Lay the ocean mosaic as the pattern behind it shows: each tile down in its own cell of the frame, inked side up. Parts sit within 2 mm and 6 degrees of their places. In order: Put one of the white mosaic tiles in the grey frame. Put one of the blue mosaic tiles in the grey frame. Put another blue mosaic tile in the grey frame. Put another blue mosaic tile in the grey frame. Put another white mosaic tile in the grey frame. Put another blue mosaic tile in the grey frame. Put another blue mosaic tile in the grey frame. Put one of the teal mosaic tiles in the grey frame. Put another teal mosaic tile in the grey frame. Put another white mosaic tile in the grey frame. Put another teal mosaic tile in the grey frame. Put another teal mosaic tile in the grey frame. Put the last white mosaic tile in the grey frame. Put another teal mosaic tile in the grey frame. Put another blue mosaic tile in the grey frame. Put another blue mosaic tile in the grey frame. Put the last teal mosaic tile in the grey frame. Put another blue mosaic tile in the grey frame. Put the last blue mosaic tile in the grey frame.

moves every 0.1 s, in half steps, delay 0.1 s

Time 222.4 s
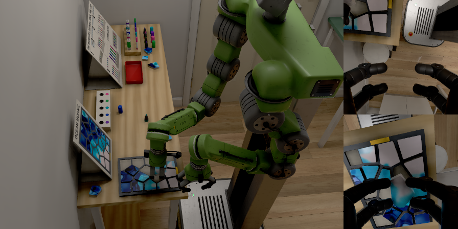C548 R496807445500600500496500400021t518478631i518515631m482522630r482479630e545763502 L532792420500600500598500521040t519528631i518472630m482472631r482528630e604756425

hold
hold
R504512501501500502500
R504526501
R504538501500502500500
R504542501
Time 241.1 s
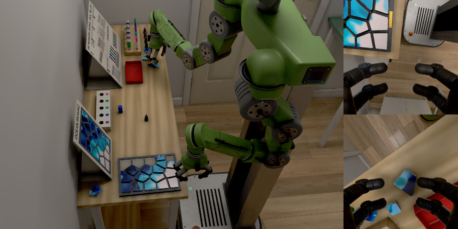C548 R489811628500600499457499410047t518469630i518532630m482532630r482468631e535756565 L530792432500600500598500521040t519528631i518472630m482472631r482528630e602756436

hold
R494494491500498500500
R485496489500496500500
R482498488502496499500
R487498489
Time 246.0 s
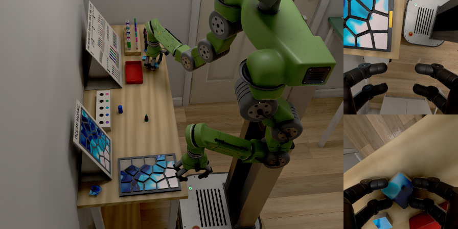C548 R485822625500600500460500408033t518475631i518524631m482520630r482478631e534757564 L530792432500600500598500521040t519528631i518472630m482472631r482528630e602756436

R495454487500494500500
R489440472500488500500
R477444444499480498500
R466456418499476498500
R462472400500476500500
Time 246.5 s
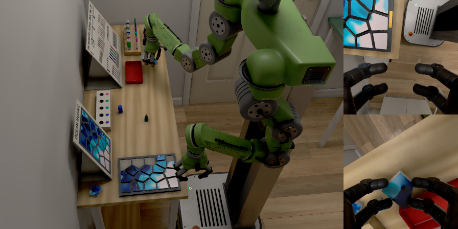C548 R482810617500600501470501405033t518475631i518524631m482520630r482478631e533757559 L530792432500600500598500521040t519528631i518472630m482472631r482528630e602756436

R460486395498476501500
R462494392498476499500
R464498392498476499500
R466498391498476501500
R469500390498476501500
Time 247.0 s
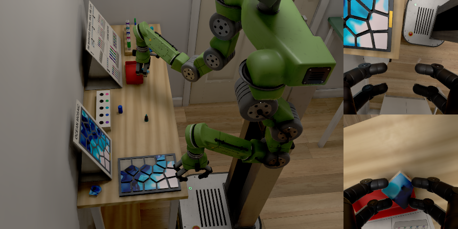C548 R472807589501600501492501400033t518475631i518524631m482520630r482478631e535760547 L530792432500600500598500521040t519528631i518472630m482472631r482528630e602756436

R471498390498476501500
R473500389498476501500
R476498391498476501500
R480500390498476501500
R482498389498476501500
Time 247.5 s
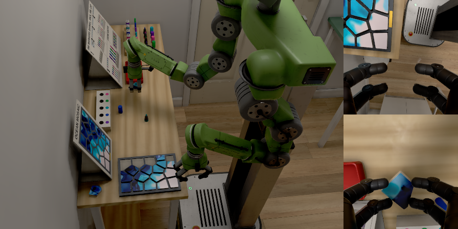C548 R464807560501600501513500401033t518475631i518524631m482521630r482478631e536761538 L530792431500600500598500521040t519528631i518472630m482472631r482528630e602756436

R483498389498476501500
R485498388498476501500
R487498388498476501500
R490498389498476501500
R492498389498476501500
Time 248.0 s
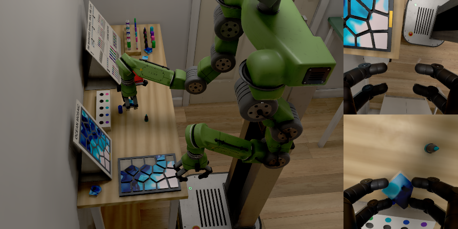C548 R460807531501600501535501406033t518475631i518524631m482521630r482478631e534761531 L530792431500600500598500521040t519528631i518472630m482472631r482528630e602756436

R496500387498476501500
R498500389498476501500
R500498388498476501500
R502498388498476501500
R506498389498476501500
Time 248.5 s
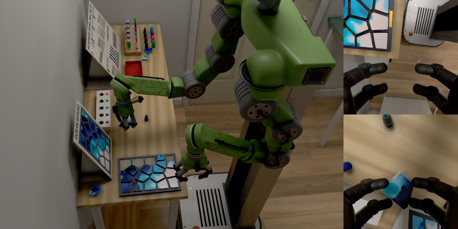C548 R458807501501600501555501416032t518475631i518524631m482521630r482478631e529759522 L530792431500600500598500521040t519528631i518472630m482472631r482528630e602756436

R508498388498476501500
R509498390498476501500
R511498392498478501500
R511496406498480501500
R511496425496484501500
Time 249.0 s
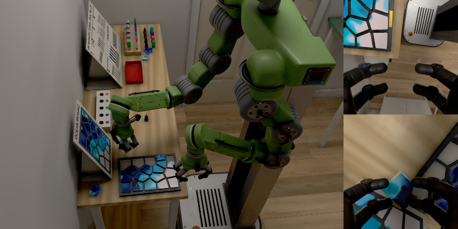C548 R460807472501600501571500430032t518475631i518524631m482521630r482478631e524755510 L530792431500600500598500521040t519528631i518472630m482472631r482528630e602756436

R509498446496488501500
R507500465498492501500
R502498483
hold
hold
